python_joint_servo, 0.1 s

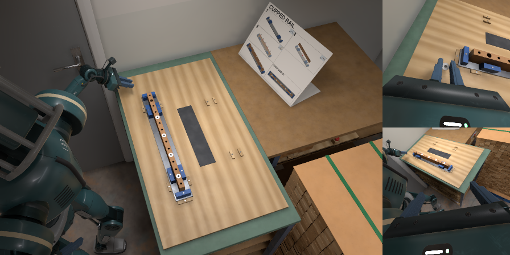R joints 19 67 38 136 -54 92 -3, 274 -239 380, 35 71 -61, 89 -45 0, 110. L joints -37 12 73 120 -116 65 -26, 197 603 81, 71 32 -63, 40 -91 -1, 17. Torso joints 459. Base. Camera 510 -458 1248, -2 58 -82, 100 3 0
right.servo_j([0.331, 1.169, 0.659, 2.372, -0.938, 1.611, -0.048])
right.gripper.move(0.110)
left.servo_j([-0.653, 0.213, 1.270, 2.097, -2.027, 1.135, -0.454])
left.gripper.move(0.017)
torso.move(0.459)
base.move(0.000, 0.000, 0.000)

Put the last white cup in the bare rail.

right.servo_j([0.332, 1.171, 0.658, 2.372, -0.938, 1.609, -0.049])
left.servo_j([-0.636, 0.275, 1.214, 2.160, -2.030, 1.185, -0.392])
left.gripper.move(0.010)
